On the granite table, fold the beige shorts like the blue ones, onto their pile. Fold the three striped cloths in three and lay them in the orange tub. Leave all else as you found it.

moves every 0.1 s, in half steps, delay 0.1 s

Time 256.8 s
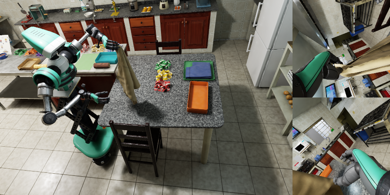C543 R386755543593514534534500406065t515507624i521587625m504587625r487588621l472590609e285748483 L423675588593537495505500600000t510447618i520445625m502437628r487449622l472448609e348674690

hold
hold
hold
R495500509 L501498498500496500500
R490500516501504498500t500499500m500501500e493526521 L501498496499492502500
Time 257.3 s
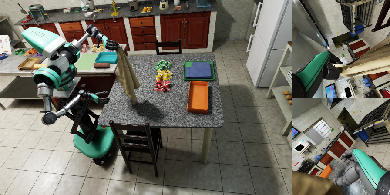C543 R386755543593514534534500406065t515507624i521587625m504587625r487588621l472590609e285748483 L423675588593537495505500600000t510447618i520445625m502437628r487449622l472448609e348674690

R484500526501506498500e487544538 L501498492499486502500
R483500534501508498500l500501500e485552548 L500498489501482503500
R483498541501508498500e495548549 L498496487501480503500
R487498542501508496500t500499500i500501500m500501500r500501500 L500496487499482502500
R491500543501506496500 L500498487499482502500
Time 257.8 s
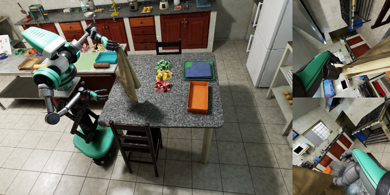C543 R383755551595512529529500404066t515506624i521587625m504588625r487588621l472590609e283758492 L423675586591540508491500600000t510447618i520445625m502437628r487449622l472448609e350670685

R494502547501506498500 L502498488499480502500
R500500547501508498500 L501498485499480502500
R504500548501510498500t500499500i500501500 L501498485499480502500
R505500551501508496500 L501498485499482502500
R504502554501508496500m500501500r500501500l500502499e527524561 L503498486499482502500
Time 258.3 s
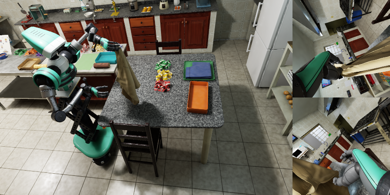C543 R382755562597510522522500402068t515505624i521588625m504588625r487589621l472590609e286767507 L424675584588542524474500597000t510447618i520445625m502437628r487449622l472448609e352667676

R506502555501508496500 L503498486499482502500
R507500553501508498500 L501496485499482502500
R506500543501506498500 L500496489499486502500
R504500531501504498500 L499498491500490500500
R500500517
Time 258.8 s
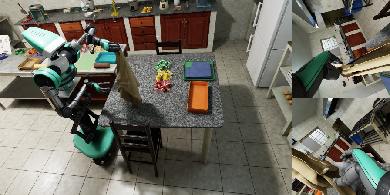C543 R384755574599507515515500401069t515505624i521589625m504589625r487589621l473588610e292772522 L424675581583544535461500592000t510447618i520445625m502437628r487449622l472448609e354663667

hold
hold
hold
hold
hold
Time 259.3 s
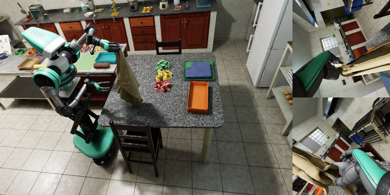C543 R384756576599507515515501401069t515505624i521589625m504589625r487589621l473588610e293773525 L424675581582544537459500591000t510447618i520445625m502437628r487449622l472448609e354663666

hold
hold
hold
hold
hold
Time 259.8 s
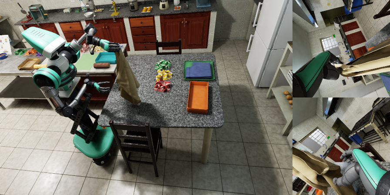C543 R384756576599507515515501401069t515505624i521589625m504589625r487589621l473588610e293773525 L424675581582544537459500591000t510447618i520445625m502437628r487449622l472448609e354663666

hold
hold
hold
hold
hold
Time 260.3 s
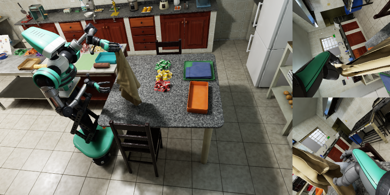C543 R384756576599507515515501401069t515505624i521589625m504589625r487589621l473588610e293773525 L424675581582544537459500591000t510447618i520445625m502437628r487449622l472448609e354663666

hold
hold
hold
hold
hold
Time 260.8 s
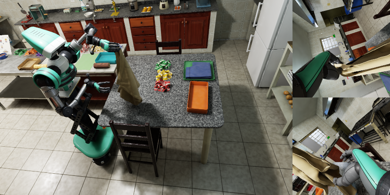C543 R384756576599507515515501401069t515505624i521589625m504589625r487589621l473588610e293773525 L424675581582544537459500591000t510447618i520445625m502437628r487449622l472448609e354663666

hold
hold
hold
hold
hold
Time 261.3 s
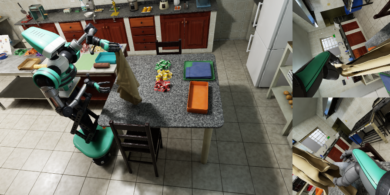C543 R384756576599507515515501401069t515505624i521589625m504589625r487589621l473588610e293773525 L424675581582544537459500591000t510447618i520445625m502437628r487449622l472448609e354663666

hold
hold
hold
hold
hold
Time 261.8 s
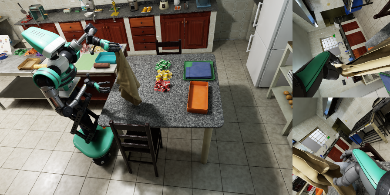C543 R384756576599507515515501401069t515505624i521589625m504589625r487589621l473588610e293773525 L424675581582544537459500591000t510447618i520445625m502437628r487449622l472448609e354663666

hold
hold
hold
hold
hold
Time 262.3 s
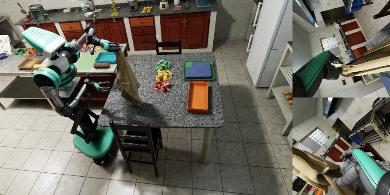C543 R384756576599507515515501401069t515505624i521589625m504589625r487589621l473588610e293773525 L424675581582544537459500591000t510447618i520445625m502437628r487449622l472448609e354663666

hold
hold
hold
hold
hold
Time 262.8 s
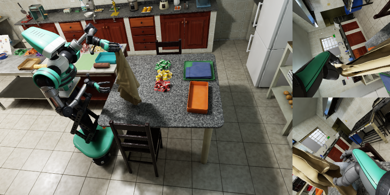C543 R384756576599507515515501401069t515505624i521589625m504589625r487589621l473588610e293773525 L424675581582544537459500591000t510447618i520445625m502437628r487449622l472448609e354663666

hold
hold
hold
hold
hold
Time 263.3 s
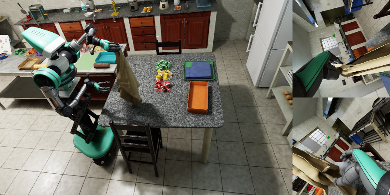C543 R384756576599507515515501401069t515505624i521589625m504589625r487589621l473588610e293773525 L424675581582544537459500591000t510447618i520445625m502437628r487449622l472448609e354663666

hold
hold
hold
hold
hold
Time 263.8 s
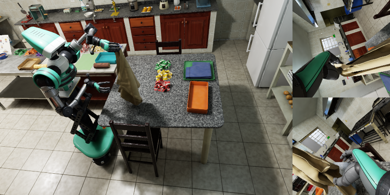C543 R384756576599507515515501401069t515505624i521589625m504589625r487589621l473588610e293773525 L424675581582544537459500591000t510447618i520445625m502437628r487449622l472448609e354663666

hold
hold
hold
hold
R500498500
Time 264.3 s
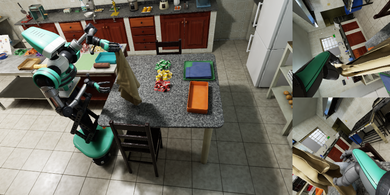C543 R384756576599507515515501401069t515505624i521589625m504589625r487589621l473588610e293773525 L424675581582544537459500591000t510447618i520445625m502437628r487449622l472448609e354663666

R506496502498502499500
R514494507498504499500m500499500l499503499
R524492511500506500500
R530490511500508500500t500501500i500499500r500499500
R535488510500508500500
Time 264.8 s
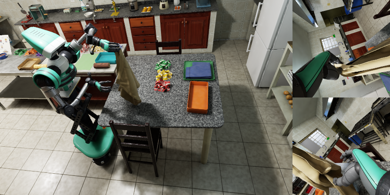C543 R387755577599507512512500401069t515505624i521589625m504589625r487589621l473588610e295773528 L424675581582544537459500591000t510447618i520445625m502437628r487449622l472448609e354663666

R535488508499508502500l500502499e534494529
R536488506499508502500i500499500m500499500
R537490505500508500500t500501500r500499500
R537492503500508500500l499503499
R537494498500506500500
